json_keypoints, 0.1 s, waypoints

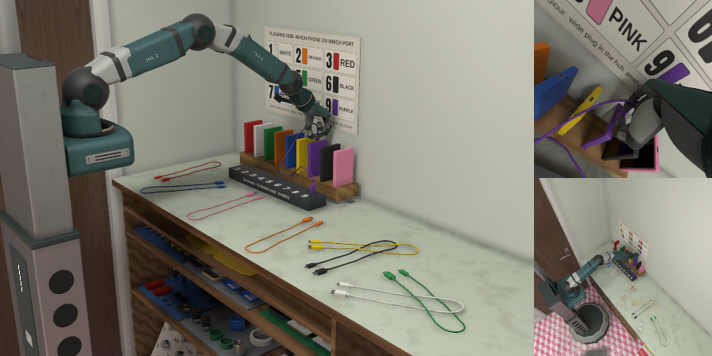R 816 -14 171, 6 0 -100, 100 -4 6, 2, tips 17 35 106, 19 57 107, 7 45 63. Base. Camera -549 -1573 732, 56 76 -32, 80 -60 -1
{"arm": {"points": [809.1, -13.8, 291.0, 805.0, -13.6, 170.5, 826.6, -14.4, 171.7], "thumb": [17.0, 34.5, 105.9], "index": [18.5, 57.4, 106.7], "middle": [6.6, 44.9, 63.1]}, "base": [0.0, 0.0, 0.000]}

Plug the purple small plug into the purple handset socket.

{"arm": {"points": [809.5, -11.9, 282.1, 804.9, -12.7, 161.8, 825.8, -13.4, 162.8], "thumb": [19.9, 50.5, 98.3], "index": [21.8, 43.4, 98.1], "middle": [6.6, 44.9, 63.4]}, "base": [0.0, 0.0, 0.001]}
